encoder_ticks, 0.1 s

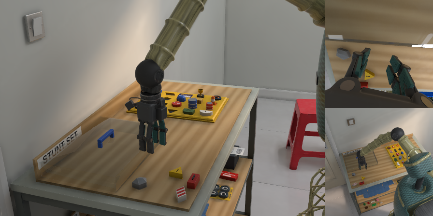R joints 126 -16 38 87 -32 -45 78, 686 245 891, 0 0 -100, -31 -95 0, 55. Torso joints 628. Camera 295 1398 1512, 27 -88 -38, -96 -28 -3
3478,1866,2483,3040,1685,1535,2930,55,628

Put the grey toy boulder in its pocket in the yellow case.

3414,1855,2559,2958,1584,1466,3029,55,629
